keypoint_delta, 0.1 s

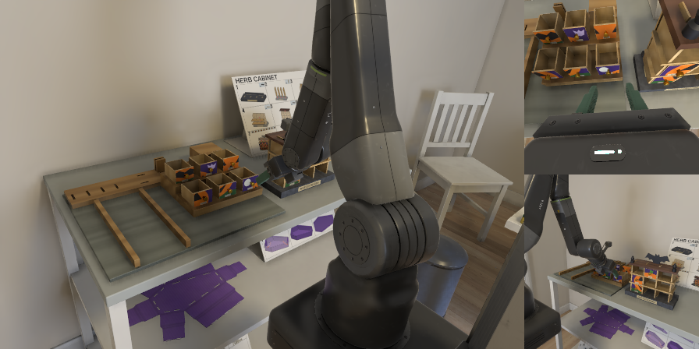R 50 447 864, -44 71 55, 78 0 62, 52. Base. Camera 547, 3 45 89, 100 -7 0

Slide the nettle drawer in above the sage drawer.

R478518514501499500501500500 B500500500
